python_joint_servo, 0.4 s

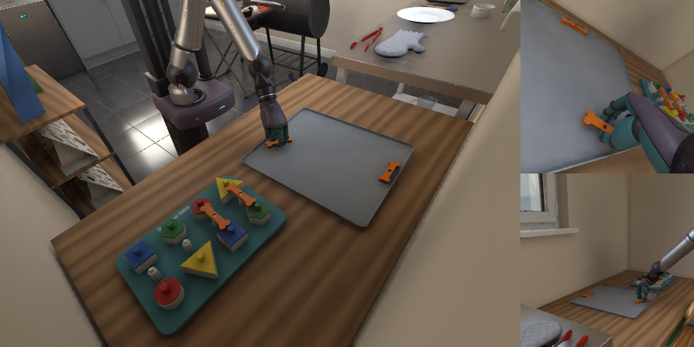R joints -60 25 -46 119 -22 16 62, 498 98 19, -1 0 -100, 93 -36 -1, 15, tips 15 32 125, 24 61 126, 7 62 126, -10 41 66, -21 39 59. Torso joints 536. Base. Camera 1000 -356 564, -56 41 -72, 64 77 -7
arm.servo_j([-1.043, 0.433, -0.800, 2.069, -0.387, 0.286, 1.080])
arm.gripper.move(0.015)
arm.move_thumb(0.015, 0.032, 0.125)
arm.move_index(0.024, 0.061, 0.126)
arm.move_middle(0.007, 0.062, 0.126)
arm.move_ring(-0.010, 0.041, 0.066)
arm.move_little(-0.021, 0.039, 0.059)
torso.move(0.536)
base.move(0.000, 0.000, 0.000)

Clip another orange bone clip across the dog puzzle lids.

arm.servo_j([-1.051, 0.401, -0.808, 2.064, -0.395, 0.316, 1.069])
arm.gripper.move(0.000)
arm.move_thumb(0.017, 0.054, 0.117)
arm.move_index(0.022, 0.051, 0.122)
arm.move_middle(0.006, 0.052, 0.121)
arm.move_ring(-0.010, 0.041, 0.063)
arm.move_little(-0.020, 0.039, 0.056)
